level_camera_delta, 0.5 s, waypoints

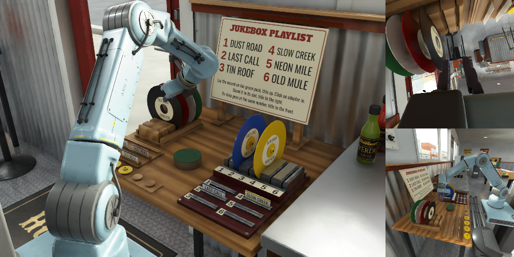R -82 467 1207, -53 72 46, -66 0 -75, 22. Base. Camera 647, -1 44 90, 100 3 0

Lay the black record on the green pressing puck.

R521514544500500500500 B500500500
